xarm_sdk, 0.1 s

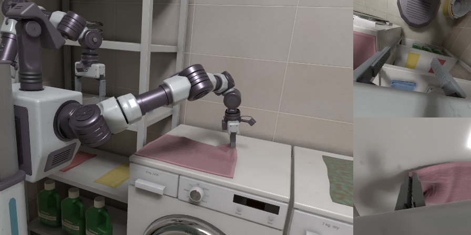R 594 -547 25, 17 -10 -98, -95 -30 -14, 5. L 309 -11 209, 0 0 -100, 0 100 0, 104. Camera -540 -722 445, 90 36 -26, 39 -92 8
right.set_servo_cartesian([594.0, -546.6, 25.3, -172.0, -8.5, -73.8])
right.set_gripper_position(42)
left.set_servo_cartesian([308.5, -10.5, 209.1, 179.9, -0.1, -179.9])
left.set_gripper_position(850)

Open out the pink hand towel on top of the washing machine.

right.set_servo_cartesian([597.4, -568.4, 23.8, -168.7, -9.4, -83.3])
right.set_gripper_position(37)
left.set_servo_cartesian([309.1, -10.5, 208.9, 180.0, 0.0, -179.9])
